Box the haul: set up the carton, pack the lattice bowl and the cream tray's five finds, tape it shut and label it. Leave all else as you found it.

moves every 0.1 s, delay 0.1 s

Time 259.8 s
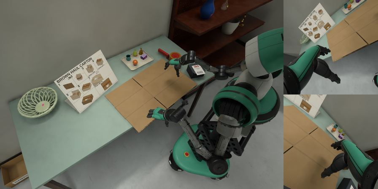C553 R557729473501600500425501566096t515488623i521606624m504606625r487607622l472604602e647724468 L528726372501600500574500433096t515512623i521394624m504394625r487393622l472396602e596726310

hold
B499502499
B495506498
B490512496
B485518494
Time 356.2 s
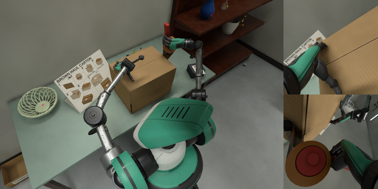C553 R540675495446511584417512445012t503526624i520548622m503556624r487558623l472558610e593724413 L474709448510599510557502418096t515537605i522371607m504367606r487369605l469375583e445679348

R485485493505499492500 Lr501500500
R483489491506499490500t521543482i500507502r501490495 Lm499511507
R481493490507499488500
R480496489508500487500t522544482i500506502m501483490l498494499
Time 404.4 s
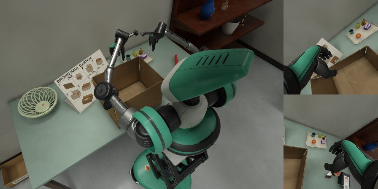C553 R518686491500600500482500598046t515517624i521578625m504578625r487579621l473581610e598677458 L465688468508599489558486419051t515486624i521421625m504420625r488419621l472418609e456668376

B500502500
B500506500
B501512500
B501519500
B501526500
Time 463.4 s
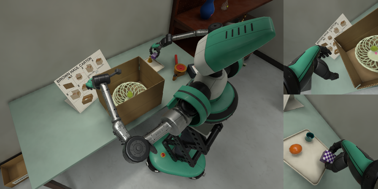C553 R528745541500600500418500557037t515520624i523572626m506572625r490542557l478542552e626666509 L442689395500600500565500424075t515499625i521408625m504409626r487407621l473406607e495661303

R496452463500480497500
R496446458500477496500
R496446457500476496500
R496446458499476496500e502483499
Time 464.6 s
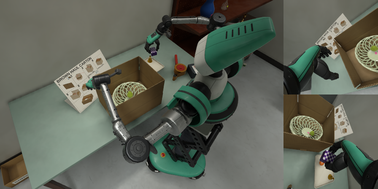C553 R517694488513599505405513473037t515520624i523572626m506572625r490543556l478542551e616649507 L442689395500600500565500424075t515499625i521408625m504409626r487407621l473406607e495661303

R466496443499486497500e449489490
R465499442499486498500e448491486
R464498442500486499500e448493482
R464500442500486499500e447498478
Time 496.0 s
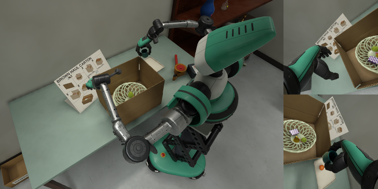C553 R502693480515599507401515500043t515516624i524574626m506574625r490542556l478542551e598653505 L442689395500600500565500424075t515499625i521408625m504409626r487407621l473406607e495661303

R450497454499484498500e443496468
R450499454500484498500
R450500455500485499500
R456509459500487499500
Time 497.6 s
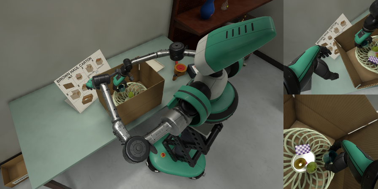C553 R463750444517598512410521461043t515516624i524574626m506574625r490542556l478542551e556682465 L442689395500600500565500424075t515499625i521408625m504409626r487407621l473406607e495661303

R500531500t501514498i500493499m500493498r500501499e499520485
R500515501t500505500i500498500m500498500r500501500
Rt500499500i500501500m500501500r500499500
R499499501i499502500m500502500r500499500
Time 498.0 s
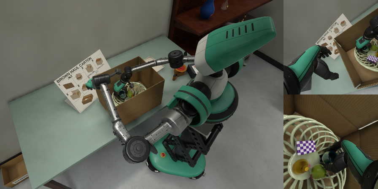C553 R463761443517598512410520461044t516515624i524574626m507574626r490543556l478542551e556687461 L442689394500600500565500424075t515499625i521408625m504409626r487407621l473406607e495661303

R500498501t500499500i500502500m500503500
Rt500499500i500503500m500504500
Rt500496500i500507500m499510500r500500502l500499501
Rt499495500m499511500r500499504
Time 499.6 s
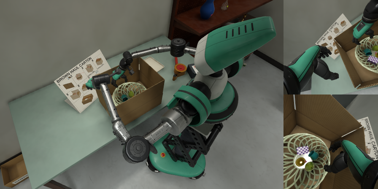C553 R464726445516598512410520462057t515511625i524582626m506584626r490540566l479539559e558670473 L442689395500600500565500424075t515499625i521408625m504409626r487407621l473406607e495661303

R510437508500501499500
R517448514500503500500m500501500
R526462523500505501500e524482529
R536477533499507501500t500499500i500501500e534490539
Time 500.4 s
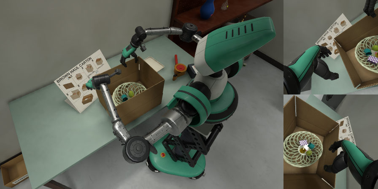C553 R486696465514599509405516474059t515510625i524584626m507584625r490540566l479539560e583658499 L442689395500600500565500424075t515499625i521408625m504409626r487407621l473406607e495661303

R553505548500511501500
R551505547500511501500t500498500i500501500m500502500
R550506547499511502500e560505515
R546510546499511502500i500502500e559506510
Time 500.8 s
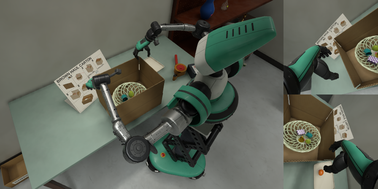C553 R504697481513599507402513487062t515508625i524585626m507585625r490540566l479539560e601660507 L442689395500600500565500424075t515499625i521408625m504409626r487407621l473406607e495661303

R538518542499512502500e550507505
R526529536499513502500
R513537531499514503500
R502548527500515503500
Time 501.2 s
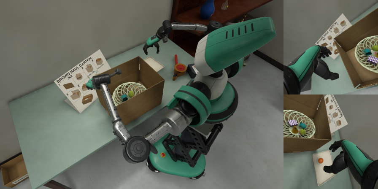C553 R520705499509600504401509506064t515508625i524586626m507586625r490540566l479539560e624665509 L442688395500600500565500424075t515499625i521408625m504409626r487407621l473406607e495661303

R493556522500517503500
R487562519500518504500
R483565517499518504500e486521498
R483566518499518504500e482523497
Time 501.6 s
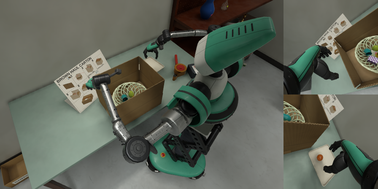C553 R517728508505600501404505529064t515508625i524587626m507586625r490540566l479539560e622673509 L442689395500600500565500424075t515499625i521408625m504409626r487407621l473406607e495661303

R482565518500518505500e479526495
R486556514500514504500e482524495
R492530507501508503500e489514496
R497508502
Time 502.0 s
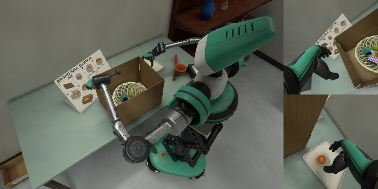C553 R512750514501600499412502547064t515508625i524587626m507586625r490540566l479539560e616680507 L442689395500600500565500424075t515499625i521408625m504409626r487407621l473406607e495661303

hold
hold
R500518500
R500535500
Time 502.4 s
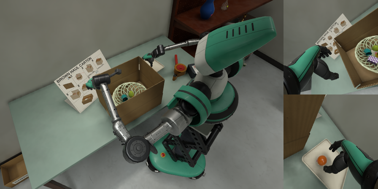C553 R511752514500600500413500549064t515508625i524587626m507586625r490540566l479539560e615681507 L442689394500600500565500424075t515499625i521408625m504409626r487407621l473406607e495661303

R500544500
R500537500t500502500i500499500m500497500
R500524500t500504500i500496500m500495500
Rm500495500
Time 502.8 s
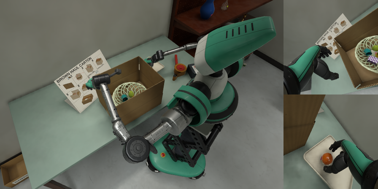C553 R511768514500600500413500549062t515508625i524586626m507585625r490540566l479539560e612689504 L442689395500600500565500424075t515499625i521408625m504409626r487407621l473406607e495661303

R500501500t500504500i500496500m500495500
Rt500504500i500496500m500495500
Rt500504500i500496500m500495500
R500500500t500504500i500495500m500495500
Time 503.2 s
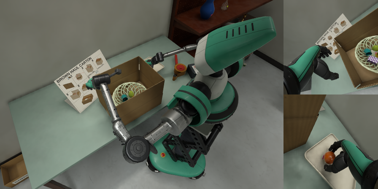C553 R511769514500600500413500549051t515513625i524581626m507578625r490540566l479539560e612689504 L442689395500600500565500424075t515499625i521408625m504409626r487407621l473406607e495661303

Rt500504500i500495500m500495500
R500501500t500504500i500494500m500495500
Rt500505500i500494500m500495500
Rt500499500i500494500m500499500
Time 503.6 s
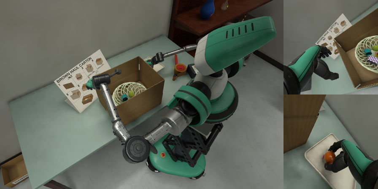C553 R511770514500600500413500549041t515517625i524574626m506572626r490540566l479539560e612689504 L442689395500600500565500424075t515499625i521408625m504409626r487407621l473406607e495661303

Ri500496500m500501500
R500499500t500508499i500497499m500497499r500500499l500500499
R500493500t501516497i499496498m500493498r500500497l501500497
R500483500t501513498i499497499m500495499
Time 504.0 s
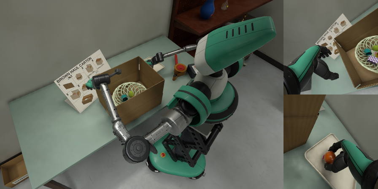C553 R511770514500600500413500549040t515516625i524571626m506571625r490540566l479539559e612689504 L442689395500600500565500424075t515499625i521408625m504409626r487407621l473406607e495661303

R500466500t501507499i499495499m500497499r500500497l501501497e506483507
R501453500t501507499i500494499m500495499r500500497l501500498
R501446500t501509499i500493499r500500497l500500498
R501448500t501511498i499493499m499494498r500500497l500500498
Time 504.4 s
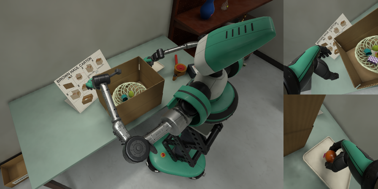C553 R511758514500600501413499549033t515522624i524570625m507568625r490540562l479540556e614684506 L442689395500600500565500424075t515499625i521408625m504409626r487407621l473406607e495661303

R501466499t501514497i499493499r500500497l500500498
R500485499t501515497i499492499m499493498l500501498
Rt501516497i499491498r500501498l500501498
hold
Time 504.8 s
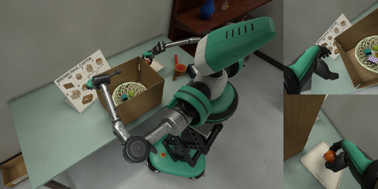C553 R511744514500600500413500549032t515522624i524570625m506568625r490540559l479540553e616679508 L442689394500600500565500424075t515499625i521408625m504409626r487407621l473406607e495661303

Rr500501499l500501499
hold
R501496499500499499500i499492498r499501499l500501499
R506476492500492497500
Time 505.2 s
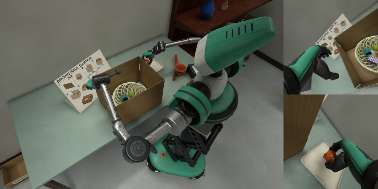C553 R511744514500600500413500549031t515522624i524569625m506567625r490541557l478541552e616679508 L442689395500600500565500424075t515499625i521408625m504409626r487407621l473406607e495661303

R513454485500485494500e512477504
R517439481500480492500r500502499e513471504
R518438480500479491500
R518438479500478491500
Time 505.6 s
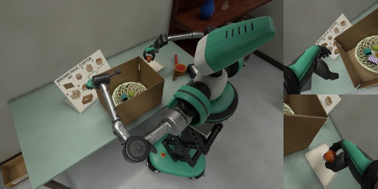C553 R516727509508600501405507531031t515522624i524569625m506567625r490542556l478542551e620672509 L442688395500600500565500424075t515499625i521408625m504409626r487407621l473406607e495661303

R516440478500478491500
R512444476500479491500
R507451471500480491500
R499460465500481492500e478482499
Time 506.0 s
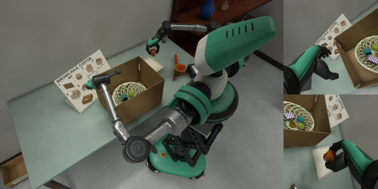C553 R522704500518598506402518503031t515522624i524569625m506567625r490543556l478542551e621664509 L442689395500600500565500424075t515499625i521408625m504409626r487407621l473406607e495661303

R491469458500481492500e468482497
R482480452500482492500
R475488447500482492500
R470495443500483493500
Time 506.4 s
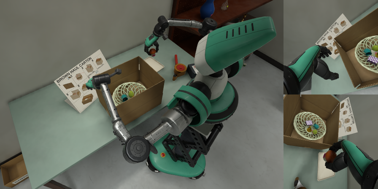C553 R518693484526596512406528478031t515522624i524569625m506567625r490543556l478542551e609658508 L442688395500600500565500424075t515499625i521408625m504409626r487407621l473406607e495661303

R468497441500484494500
R468499442500484494500e445492475
R469502444500485494500e449491471
R473511452501487495500
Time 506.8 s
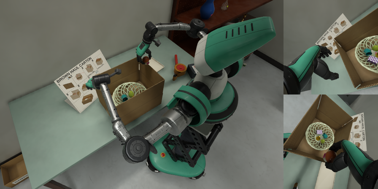C553 R506692461531593519417536458031t515522624i524569625m506567625r490543556l478542551e587655500 L442689395500600500565500424075t515499625i521408625m504409626r487407621l473406607e495661303

R478520461500490497500
R485536474500493498500
R490545484500496499500
R494554493500498500500
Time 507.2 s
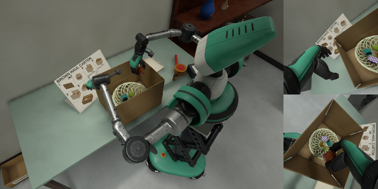C553 R497705446534591524425541448031t515522624i524569625m506567625r490543556l478542551e571659489 L442689394500600500565500424075t515499625i521408625m504409626r487407621l473406607e495661303

R496559497e499526500
R498561498e500526500
R497561498e500526498
R497561498e498527495
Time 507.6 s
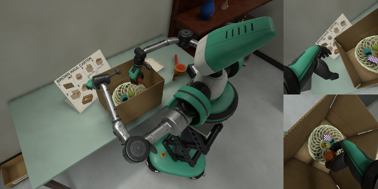C553 R496725445534591524426541447031t515522624i524569625m506567625r490543556l478542551e570667489 L442689395500600500565500424075t515499625i521408625m504409626r487407621l473406607e495661303

R497561499m501493497e498528493
R497560499e498528491
R497557499e497527489
R498545499e498521491
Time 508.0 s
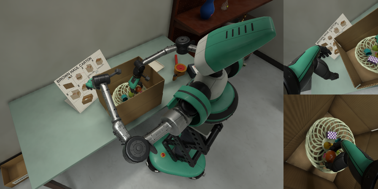C553 R495750444534591524426541447031t515522624i524569625m507567625r490543556l478542551e569678486 L442689395500600500565500424075t515499625i521408625m504409626r487407621l473406607e495661303

R500531500t500512498i499494499m500494498
R500515500t500504500i500498500m500498500
R500504500t500499500i500501500m500501500
R500498501t500497500i500502500m500502500
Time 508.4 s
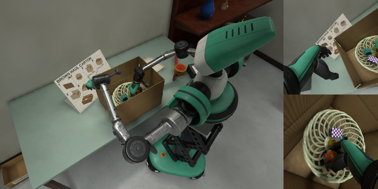C553 R495761444533591524426541447030t515523624i524569625m507567625r490543556l478542551e568684483 L442689395500600500565500424075t515499625i521408625m504409626r487407621l473406607e495661303

R500496501t500497500i500503500m500503500
Rt500497500i500503500m500503500
Rt500494500i500506500m500508500r500499501l500499501
Rt500494500i500509500m500509500r500499502
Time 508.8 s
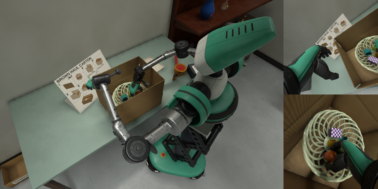C553 R495760444533591524426541447038t515519624i524573625m507571625r490543556l478542551e568684483 L442689395500600500565500424075t515499625i521408625m504409626r487407621l473406607e495661303

Rr500498506l501498505
Rt500499500i500503500r500499504l501499504
Rm499501500
Rr500498503l500499504
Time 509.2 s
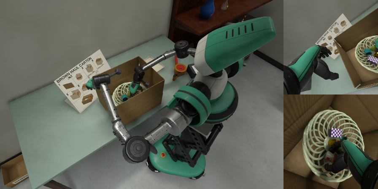C553 R495760444533591524426541447051t514514624i524580625m507580625r490541561l479540555e568684483 L442689395500600500565500424075t515499625i521408625m504409626r487407621l473406607e495661303

R501500500r500498503l500499504
Rr500499503
Rr500500502
Rm500499501
Rr500501501
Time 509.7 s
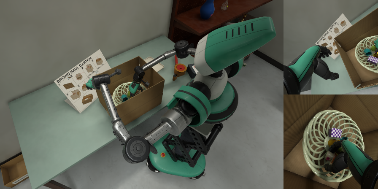C553 R495760444533591524426541447051t514514624i524580625m506580625r490539565l478539559e568684483 L442689395500600500565500424075t515499625i521408625m504409626r487407621l473406607e495661303

Rr500501501
R500490501
R501471501m500498500
R501452501
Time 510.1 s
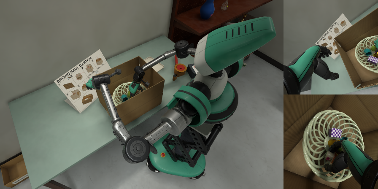C553 R495759444533591524426541447051t514514624i524580625m506580626r490540566l478539559e568684484 L442689395500600500565500424075t515499625i521408625m504409626r487407621l473406607e495661303

R502442500m500499499e502472510
R503437501m500501499e502469509
R504433502e504468509
R504431502e504469507
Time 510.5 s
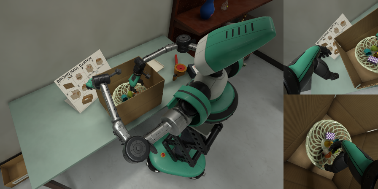C553 R496735445533592524425540447050t514514624i524580625m506579625r490540566l478539559e570671489 L442689395500600500565500424075t515499625i521408625m504409626r487407621l473406607e495661303

R505431503e502469504
R506433505500501499500i500499500m500499500e505471504
R509439510500503500500e507473505
R514452520500506501500t501502500e517479512
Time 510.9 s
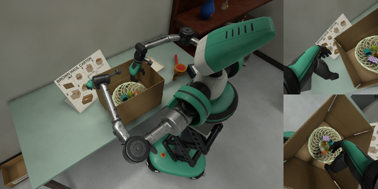C553 R497711446533592523425540447050t514514624i524580625m506579625r490540566l478539559e571662490 L442689395500600500565500424075t515499625i521408625m504409626r487407621l473406607e495661303

R521467532500510503500t501508500i499497500m500497500r500500499l501500499e528485520
R527482545500514504500t500504500i500496500m500496500r500500501l501500500
R533494554500517505500t500504500i500497500m500497500r500500499
R535501559501519506500t500501500r500500501l500500501
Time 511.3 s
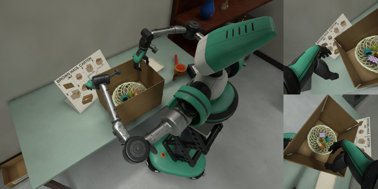C553 R504697457531593520417537457042t515520624i524577625m506576625r490540566l479539559e582655498 L442689394500600500565500424075t515499625i521408625m504409626r487407621l473406607e495661303

R537504561501520506500i500499500
R536505559501521506500t500506499i499496500m500497500r500500499l500500499e560506517
R534507557500521506500t500502500i500495500m500496500r499500500l500501500e557505511
R530513553501522506500t500502500i500495500m500496500r499500500l500500501e552507506
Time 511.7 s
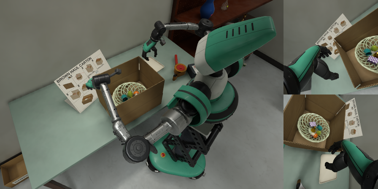C553 R519698481528595512406529482038t515522624i524574625m506574625r490540566l479539559e606658508 L442689395500600500565500424075t515499625i521408625m504409626r487407621l473406607e495661303

R526523548501524507500t500502500i500499500m500499500r500500501l500500501e547510502
R520534541501527508500t500508498i500497499m500497499r501500498l500500498
R514545534501529509500t499500500i500499500m501500500r501500500l501500500
R508555527501530510500t500504500i500496500m500497500r500500499l501500499
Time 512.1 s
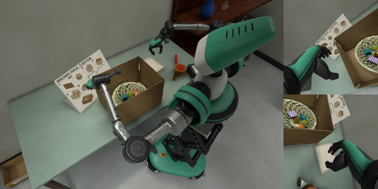C553 R529708502519598504404518519027t515528623i524569625m506570624r490540565l478539559e628664509 L442688395500600500565500424075t515499625i521408625m504409626r487407621l473406607e495661303

R504562522501532510500t500497501i500500501m500500501r500500501l500500501
R501566519501533511500t501503500i500499500m500499500
R501567517501533511500t500497500i500502500
R500553513501526509500i500501500e494518499
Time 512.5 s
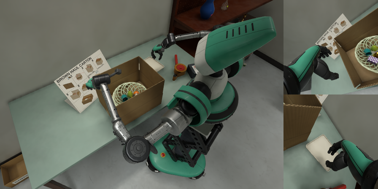C553 R531730510508600499417507555027t515527624i524568625m506569625r490540566l479539559e632670508 L442689395500600500565500424075t515499625i521408625m504409626r487407621l473406607e495661303

R500529506501514505500
R499508502
hold
hold
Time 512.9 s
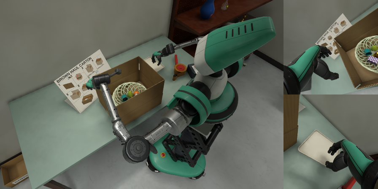C553 R531744513500600499432500573030t515525624i524569625m506569625r490540566l478539560e631675508 L442689395500600500565500424075t515499625i521408625m504409626r487407621l473406607e495661303

R499520500t500499501m500501501
R498541501t500504500i500498500m500499500r500500499l501500499
R498555500t500501500i500499500m500499500r499500500l501500500
R498552500
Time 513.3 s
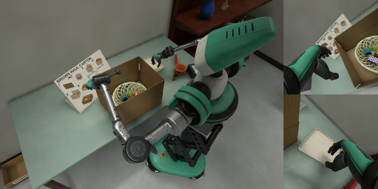C553 R530751513500600500431500573029t515525624i524569625m506569625r490540566l479539559e629678508 L442689394500600500565500424075t515499625i521408625m504409626r487407621l473406607e495661303

R499544499r500500501e488516497
R500534500e490512497
R500526500e492510497
R501522500e494509497
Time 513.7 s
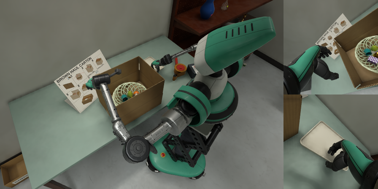C553 R530769513500600500431500573028t515525624i524568625m506568625r490540566l479539560e624685506 L442689395500600500565500424075t515499625i521408625m504409626r487407621l473406607e495661303

R500513500
R500505500
Rt500504500i500497500m500496500
hold
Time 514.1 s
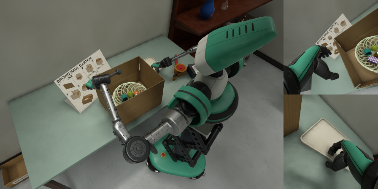C553 R530774513499600500431499573027t515525624i523567625m506567625r490540566l479539560e623687506 L442689394500600500565500424075t515499625i521408625m504409626r487407621l473406607e495661303

Rt500504500i500497500
R502504499t500504500i500496500m500496500
hold
Rt500503500i500496500m500496500
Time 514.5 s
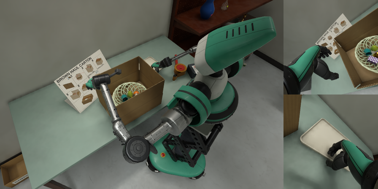C553 R529774514499600501431499573018t515531624i524565625m506562625r490540566l479539560e623687506 L442689394500600500565500424075t515499625i521408625m504409626r487407621l473406607e495661303

Rt500503500i500495500m500496500
Rt500503500i500495500m500496500
Rt500504501i500494500m500496501
Rt500499500i500494499m500496500
